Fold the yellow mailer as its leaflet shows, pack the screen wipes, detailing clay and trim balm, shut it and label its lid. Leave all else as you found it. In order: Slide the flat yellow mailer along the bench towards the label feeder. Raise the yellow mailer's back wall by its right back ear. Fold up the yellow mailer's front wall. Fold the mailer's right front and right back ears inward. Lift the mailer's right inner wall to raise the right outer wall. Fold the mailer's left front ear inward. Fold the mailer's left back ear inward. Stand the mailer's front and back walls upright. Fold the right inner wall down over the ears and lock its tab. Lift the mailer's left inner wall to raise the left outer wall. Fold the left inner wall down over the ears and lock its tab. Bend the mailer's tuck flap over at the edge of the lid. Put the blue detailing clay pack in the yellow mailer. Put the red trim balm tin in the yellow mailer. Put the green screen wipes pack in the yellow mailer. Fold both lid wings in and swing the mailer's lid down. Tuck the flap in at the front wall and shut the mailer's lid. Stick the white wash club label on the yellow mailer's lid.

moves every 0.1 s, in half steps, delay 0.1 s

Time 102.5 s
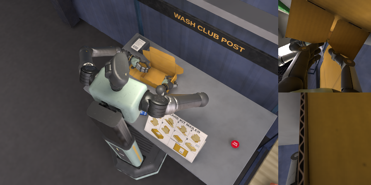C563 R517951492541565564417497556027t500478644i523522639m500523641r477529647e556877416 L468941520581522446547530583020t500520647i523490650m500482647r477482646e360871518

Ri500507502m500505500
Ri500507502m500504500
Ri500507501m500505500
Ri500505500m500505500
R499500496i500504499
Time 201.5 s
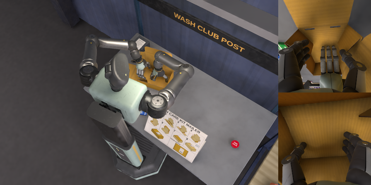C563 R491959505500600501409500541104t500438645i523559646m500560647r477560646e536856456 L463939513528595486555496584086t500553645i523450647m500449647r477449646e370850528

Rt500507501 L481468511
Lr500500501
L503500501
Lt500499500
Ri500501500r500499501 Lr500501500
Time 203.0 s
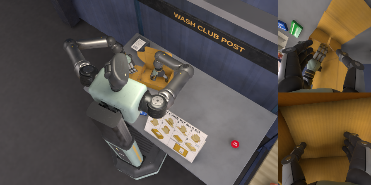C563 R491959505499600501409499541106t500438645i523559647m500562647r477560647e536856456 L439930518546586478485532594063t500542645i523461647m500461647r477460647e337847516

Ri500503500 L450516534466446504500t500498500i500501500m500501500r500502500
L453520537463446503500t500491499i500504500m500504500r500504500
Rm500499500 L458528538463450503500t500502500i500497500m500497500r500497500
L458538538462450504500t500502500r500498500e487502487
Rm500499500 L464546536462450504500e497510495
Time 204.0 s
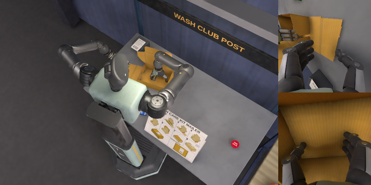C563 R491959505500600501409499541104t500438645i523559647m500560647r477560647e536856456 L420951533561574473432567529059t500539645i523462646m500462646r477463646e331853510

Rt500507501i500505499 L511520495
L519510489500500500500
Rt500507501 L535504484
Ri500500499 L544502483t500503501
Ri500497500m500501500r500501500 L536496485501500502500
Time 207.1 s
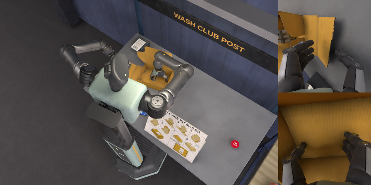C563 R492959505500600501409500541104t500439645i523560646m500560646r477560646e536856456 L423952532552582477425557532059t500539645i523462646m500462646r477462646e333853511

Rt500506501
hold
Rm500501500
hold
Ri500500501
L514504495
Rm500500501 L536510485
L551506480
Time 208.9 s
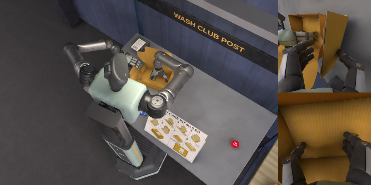C563 R491959505500600500409499541104t500438645i523559647m500559647r477560646e536856456 L447936522561575473431567529062t500542645i523462646m500462646r477462646e339854515

Rm500502500 L551480480495500486500
L552488477495502486500
L549494479494500487500
Ri500504500 Lt500501500
Rt500506501 L489502505500500500500t500501500
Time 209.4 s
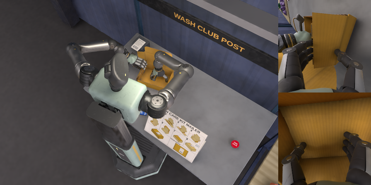C563 R491959505500600500409500541104t500438645i523559647m500560647r477561646e536856456 L460931517568567470438574526059t500539645i523462646m500462646r477462647e343857516

L462510516503502505500
L440518526504500509500
Rr500498501 L424504527t500501500
L406476522499500498500
Ri500504499 L396466517494502492500
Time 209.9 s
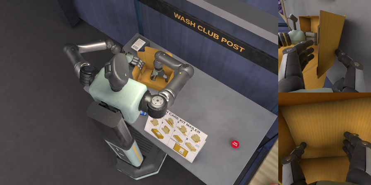C563 R491959505500600500409500541104t500438645i523560647m500560647r477561646e536856456 L445931522565570471436571528059t500539645i523462646m500462646r477462647e332851511

L390480512489502491500
L392506512489502491500
Ri500501500 L406534511490502492500
Ri500498501 L435538508492502496500
Ri500497501 L473520503
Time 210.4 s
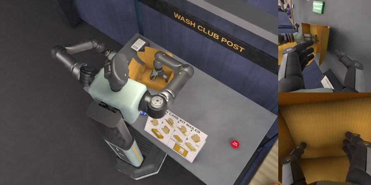C563 R491959505500600501409499541104t500438645i523563646m500560646r477560647e536856456 L417932525570562465442578522059t500539645i523462646m500462646r477462647e321845503

Rr500498501
Ri500498500
hold
Ri500498500m500502500
Ri500498500 L503506501t500499500i500502500m500502500r500502500
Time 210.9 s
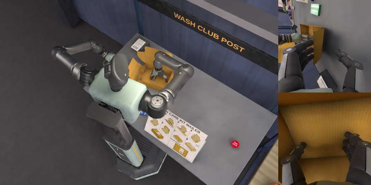C563 R491959505500600501409499541104t500438645i523561646m500560646r477560647e536856456 L415933525570562464442579522059t500539645i523462646m500462646r477462647e322846503

Rt500507501 L502536499499500496500t500497499i500501500m500501500r500501500e512512511
L503566498498500494500t500493499i500503500m500503500r500503500
L520564491t500499500i500501500m500501500r500501500
L540546480i500501500
Rt500508502i500498501 L550512481502498499500
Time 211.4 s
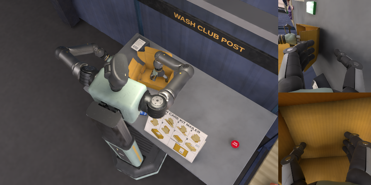C563 R491959505500600501409499541104t500438644i523560646m500560646r477560647e537856456 L420946523572559463445581521054t500536645i523464646m500464646r477464647e327852506

Rm500503500 L553486481
L551474483503498501500
L554472483504498499500
L566472487508496497500
L577474489513492494500
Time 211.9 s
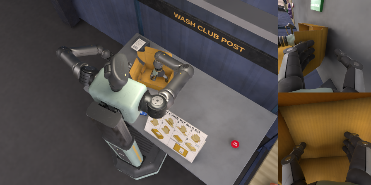C563 R491959505500600501409499541106t500438645i523560647m500562647r477560647e536856456 L435940519574559467445581523056t500537645i523464646m500464646r477464647e329854507

Rr500497500 L584480489514492493500
Rt500509502m500499500 L583492490514492493500
Rm500498500 L572508492
Rr500498501 L555522492504498502500
Rm500497500 L542530494509498520500e547514526
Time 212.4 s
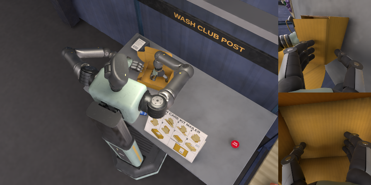C563 R491959505500600500409499541107t500437645i523560646m500562646r477560646e536856456 L454940517577559477447580528056t500537645i523465646m500464646r477464647e336861510

Rt500510503i500499501 L531532496517498539500
L525534498521498549500i500500501
L517534496519496545500
Rt500510502 L509520496512498528500
hold
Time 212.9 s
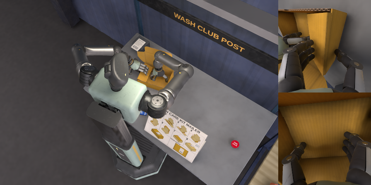C563 R491959505500600500409500541105t500438645i523560647m500560646r477560646e536856456 L460948516553584489424554536056t500537645i523462647m500464646r477464647e351862518

Li500502500
Rm500498501 L498504501501500502500
L500504500i500503500
hold
Lt500498500i500501500m500502500r500502500
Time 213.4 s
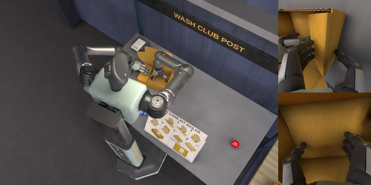C563 R491959505500600501409500541104t500438645i523560647m500560646r477560646e536856456 L460948516553584489423552537056t500538645i523463647m500464646r477464647e352862519

Rr500497502 L500502500510496500500t500495500m500505500r500505500
L499504503520492501500m500508500
L502506503529488500500t500495500m500501500r500505500
Rr500497501 L505508504535484498500t500495500m500499500r500505500
Rt500510501 L505508504539482500500t500500499r500505500
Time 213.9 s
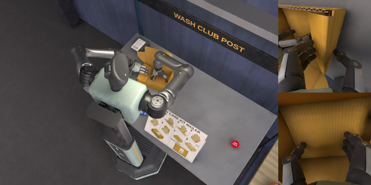C563 R491959505500600501409499541104t500438645i523560647m500560647r477560647e536856456 L460949517553585507421546539049t500534645i523463647m500467647r477469647e350864517

L506508506540482499500t500497500i500502500m500502500r500501500
L506508506540484499500t500491498i500506499m500506499r500503499
L503508505538484499500t500484496i500509498m500510498r500505498e514534488
L505506504532486500500t500483495i500510498m500509498r500507498
Ri500499500 L507504503526488499500t500484496i500511499m500509499r500508499
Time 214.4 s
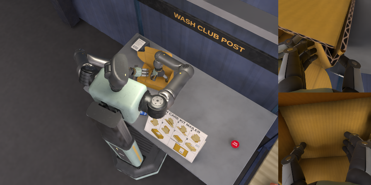C563 R491959505500600501409499541104t500438645i523560647m500560647r477560647e536856456 L460951519548574546414531540035t500526644i523467646m500473645r477476645e352874513

Rm500499500 L508502502522490500500t500486496i500509499m500508499r500507499
L509500503516494499500i500507500
L509498503511498498500t500490498i500504500m500504500r500503500
Lt500495500i500500501m500501501r500499501
Lt500498500i500497501m500499501r500497501
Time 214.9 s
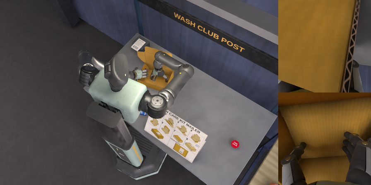C563 R491959505500600501409499541105t500438645i523560647m500560647r477560647e536856456 L460952519545568557411527538026t500522643i523475645m500479645r477482645e359877514

Lt500500501m500498501
Lt500500501i500497500m500498500r500497501
Lt500501500i500498500m500498500r500497501
hold
Rt500510502
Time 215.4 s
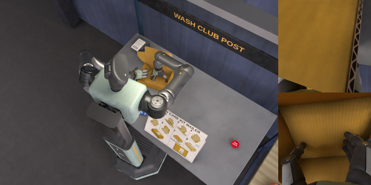C563 R491959505500600501409499541105t500438645i523560646m500560646r477560647e536856456 L460951519545568558412527538032t500525645i523470646m500476646r477478646e359877514

Rm500499501r500497501 Lt500499500m500499500
Lt500499500r500499500
Rr500497500 L504500502502500506500
L504502502506500513500t500499500
L504504502505502511500
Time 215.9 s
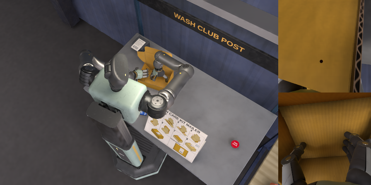C563 R491959505500600501409499541105t500438645i523560646m500560647r477560646e536856456 L460952520542569559410522539034t500526645i523470646m500475646r477477646e362877515

L502508503503502505500
Rr500497501 L499510503504500502500
L501510502
Ri500498501 L501512502503500501500
L499512503504500499500
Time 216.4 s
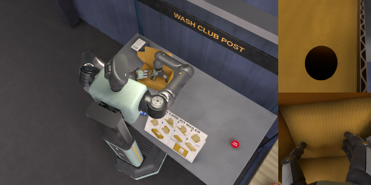C563 R491959505500600501409499541105t500438645i523560646m500560647r477560646e536856456 L460952520540569560410518539034t500526645i523470646m500475646r477477646e363878515

L501512504
hold
hold
Rt500510503 L502504503502500496500
L501496502498500494500
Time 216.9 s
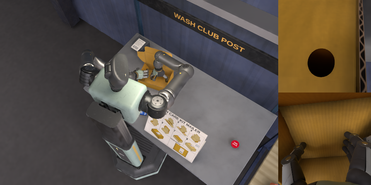C563 R491959505500600501409499541105t500438645i523560647m500560647r477560646e536856456 L460952520540570559410519539033t500526645i523469646m500475646r477477646e362878515

L501492502496500483500
Rt500510502 L501492504493500476500i500501500
Rr500498501 L497496507493500476500
L493502504494500480500
Ri500498500 L495506503497500488500
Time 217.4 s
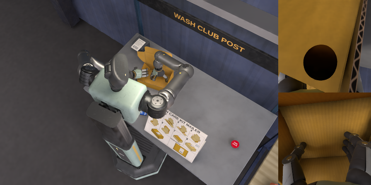C563 R491959505500600501409500541104t500438646i523560647m500560647r477560647e536856456 L460951520552565555415537537035t500526645i523468647m500474646r477477646e355876513

Rm500498500 L501510502i500502500m500501500
L504510499502500503500t500502500i500506500r500497500
Rt500509501 L506510498507500510500i500507500m500501501
L506512498509500513500i500507500
L506512498510500515500
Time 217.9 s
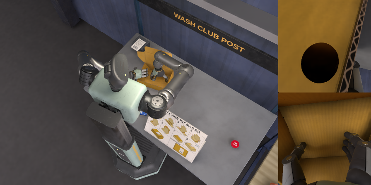C563 R491959505500600501409500541104t500438645i523560646m500560646r477559647e536856456 L460952520550566556413533538036t500527645i523473647m500474647r477474646e357877513

L507512500512498514500i500505499
Rr500499501 L507514500512498514500
hold
Rm500499501
Ri500499501 L509512499508496502500
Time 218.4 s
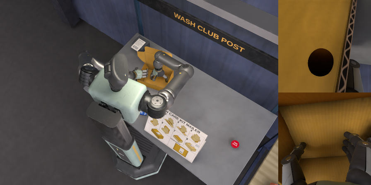C563 R491959505500600501409499541105t500437645i523560646m500560646r477559647e536856456 L459952520545568558411524540036t500528645i523475647m500474647r477474646e358878513

Rr500500501 Li500502499
hold
Lt500491500i500505501m500506500r500505501
Lt500494502m500510498r500510498
Lt500493502
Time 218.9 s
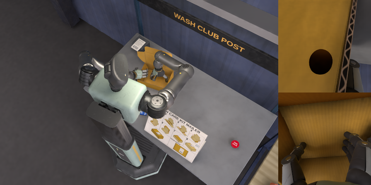C563 R491959505500600501409499541104t500438645i523560647m500560647r477559647e536856456 L459952520544568558411524539027t500523645i523476647m500478647r477477647e359878513

Rm500499500 Lt500492501m500510497r500510497
Lt500491500m500510497r500510497
Lt500490499i500502500r500509496
Lt500489498i500502500m500510496r500509496
Rr500501500 Lt500487497r500509496
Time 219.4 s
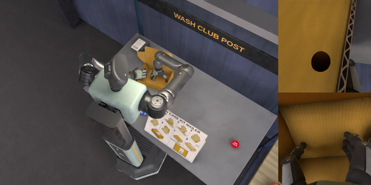C563 R491959505500600501409499541104t500438645i523560647m500560647r477560647e536856456 L459952520544568558411523539018t500520647i523480648m500484646r477486644e359878513

Ri500499500 Lt500486496r500509496
Lt500484495m500508497
hold
hold
L512512499507498503500t500487496
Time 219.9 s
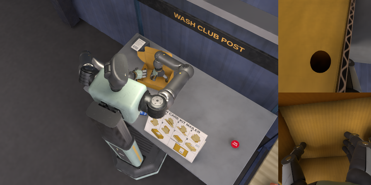C563 R491959505500600501409499541105t500438645i523560646m500560646r477560646e536856456 L459953520543569559411522539016t500518647i523481648m500484645r477486644e359878513

L509512499510498508500t500482494
L507512500511498509500t500480492
L507512500511498512500t500479491
L507512500511498512500t500479490
Rm500499501 L507510500511498509500t500479489
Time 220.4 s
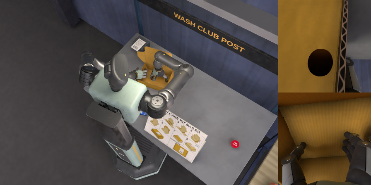C563 R491959505500600501409499541105t500438645i523560646m500560646r477560646e536856456 L458953521536571561409511540012t500514646i523481648m500485645r477486643e362880513

L507510500509498506500
Rr500501501
Rt500509502
Ri500498501
hold
L509510499507498500500
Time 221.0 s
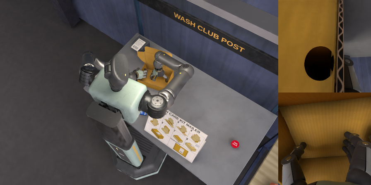C563 R491959505500600501409499541105t500438645i523560647m500560647r477560647e536856456 L458953521533571563409507540010t500512645i523481648m500485645r477486643e364880513

L510512500510498500500
L510514500510500500500
Rm500498500 L508514502510500500500
L508516502510498500500
Rr500501500 L510516500
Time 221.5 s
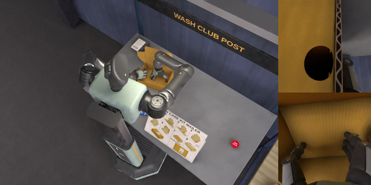C563 R491959505500600501409499541104t500438645i523560647m500560647r477560647e536856456 L458953521531570564409503541007t500511644i523481648m500486645r477487643e366880514

hold
hold
hold
L513508501510498500500
L508508502509500506500
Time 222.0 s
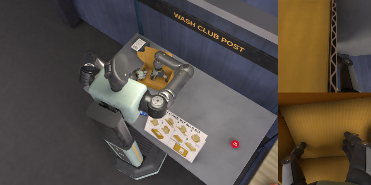C563 R491959505500600501409499541104t500438645i523560647m500560647r477560647e536856456 L457954521530571564408502540004t500509643i523481648m500486645r477487643e367880515

L507506503509500510500
L506506501509498510500
Rm500499500r500502500 L506506501508498509500
L506506501507496507500
Rm500499501 L507506500508496504500
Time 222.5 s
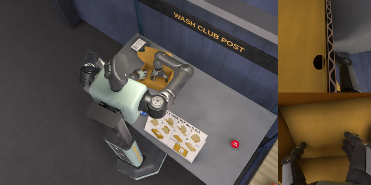C563 R491959505500600501409499541104t500438645i523560647m500560646r477560647e536856456 L457954521524571566409493542004t500507643i523481648m500485645r477486643e371880515

Lt500504503
Lt500507504i500501500
Lt500506504i500502500
Ri500498500 Lt500506504i500508499m500506501r500506501
Rm500500501 L504508502t500501501i500512496m500511495r500511495
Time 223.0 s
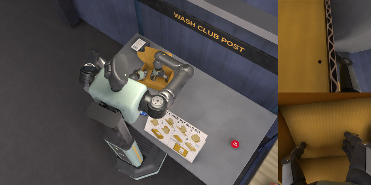C563 R491959505500600501409499541104t500438645i523560647m500560647r477560647e536856456 L457953521525571566410492542010t500513647i523483648m500486645r477488643e371879516

Rt500508502 Lt500498499i500512496
Lt500496498i500512496
L502508503i500512496
Rm500499500 Lt500497498i500512495
Rr500501500 Lt500495497
hold
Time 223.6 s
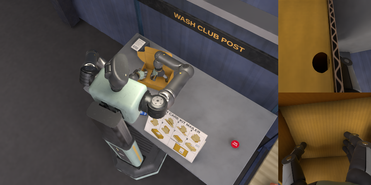C563 R491959505500600501409500541104t500438645i523559646m500560646r477560646e536856456 L458953521525571566410492543005t500511645i523486647m500488644r477490642e371880515

hold
Ri500499501
Rt500507502
Ri500500501
Rm500499501
Rt500507501 Lt500498500
L501506502504492502500t500496499
L501504502t500495499
Rt500506501 L501502502504494502500t500493498
Rr500500501 Lt500492497
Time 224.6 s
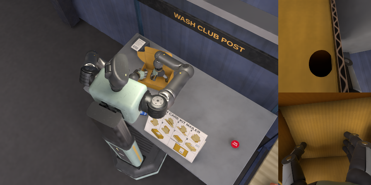C563 R492959505500600501409500541104t500439645i523560647m500560647r477561647e536856456 L458953521524572566409492541005t500512646i523487647m500489643r477491642e371881515

L500504500t500490495
hold
L501508502
Rt500506501i500501500m500499500 L501508502504498499500
Rr500500499 L501508502t500498499
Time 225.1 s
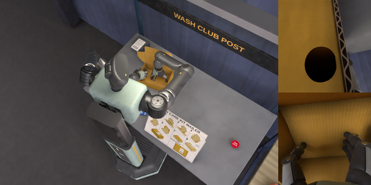C563 R491959505500600501409499541104t500438645i523559647m500560647r477560647e536856456 L458954521523572566409492541005t500511645i523487646m500489643r477491642e371881515

Lt500496499
Rt500506502 Lt500495498
Lt500492497
L499508503507498500500t500490496
L499510503t500488495
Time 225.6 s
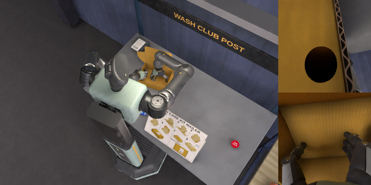C563 R491959505500600500409500541104t500438645i523559647m500560646r477560646e536856456 L458954521524571566409492541005t500512646i523488646m500489643r477491642e371881515

Ri500502500 L501512504507498500500
Rt500506501 L502514503509498499500
hold
Rt500505501 L502516506511498498500t500496499
Rr500500501 L503518505t500495498
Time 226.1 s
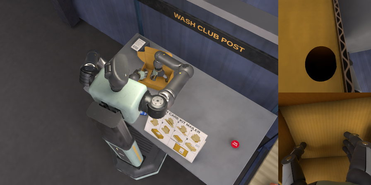C563 R491959505500600500409500541104t500438645i523560646m500560646r477560646e536856456 L458954521524571566409492541004t500511646i523488646m500489643r477491642e373880516

Lt500493498
Lt500491497
R499500503500500500500m500498501 L499500506501500497500t500487494m500506497r500505497 B500500500
Rm500497501r500497500 Lt500483492i500506499m500507497r500506497
Rt500502501 L501502497504504502500
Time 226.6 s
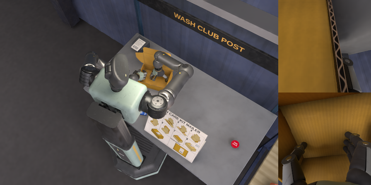C563 R491959506500600500409500540101t500442646i523562646m500560647r477562647e535856457 L455954519522575562411489544005t500514646i523489645m500491642r477494640e366883512

Rt500499500i500499500m500499500r500498500 Lt500492497
Rt500498500 Lt500490496
R501502494r500501500 L502500499503500498500
R501506494t500497499i500499500 L498500501504492492500i500503499
R502506496 L497498502503486486500
